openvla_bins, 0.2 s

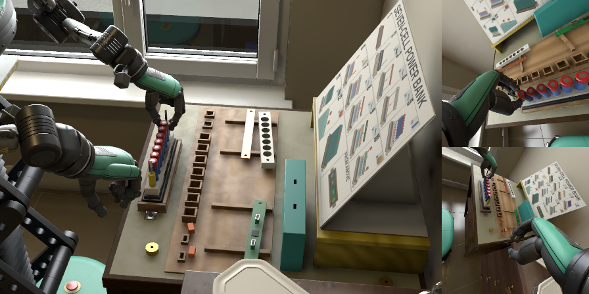R -172 89 1012, 0 80 60, 69 -44 58, 22, tips 15 29 124, 24 66 126, 6 65 126, -10 40 66, -21 39 60. L -120 -53 1427, 0 80 60, -99 10 -13, 5, tips 16 -34 124, 24 -55 125, 7 -54 126, -10 -43 56, -22 -42 51. Base. Camera 1714, 0 -79 -61

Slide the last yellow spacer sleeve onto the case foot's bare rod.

128 128 128 128 128 128 57 128 128 128 128 128 128 128 128 128 128 128 128 128 128 128 128 126 127 128 128 128 17 128 132 129 128 125 129 128 126 128 128 128 128 128 128 128 128 128 128
